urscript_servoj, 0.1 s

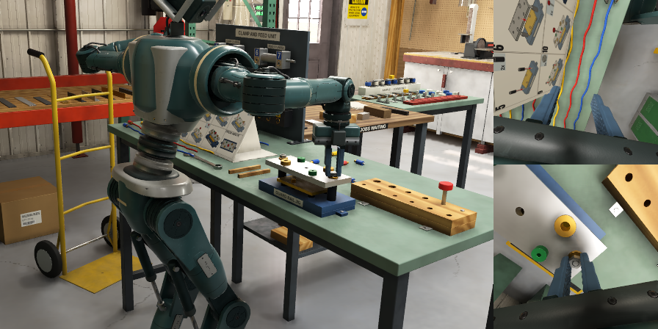R joints 82 115 -84 133 -89 87 -38, 229 -446 105, 0 -1 -100, 83 -55 1, 16. L joints 102 108 -81 139 -77 106 -58, 227 392 180, -1 0 -100, -100 0 1, 50. Torso joints 419. Base. Camera -748 -1394 506, 57 77 -28, 81 -59 3
servoj([1.4254, 2.0044, -1.4716, 2.3239, -1.5613, 1.5109, -0.6639]) # right
rq_move(218) # right
servoj([1.7721, 1.8795, -1.4120, 2.4211, -1.3401, 1.8506, -1.0062]) # left
rq_move(140) # left
set_torso([0.419])
set_base([0.000, 0.000, 0.0000])

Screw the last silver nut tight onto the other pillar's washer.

servoj([1.4181, 2.0089, -1.4709, 2.3251, -1.5665, 1.4926, -0.1722]) # right
rq_move(255) # right
servoj([1.7715, 1.8783, -1.4133, 2.4210, -1.3417, 1.8492, -1.0053]) # left
set_torso([0.420])
set_base([0.000, 0.000, -0.0001])
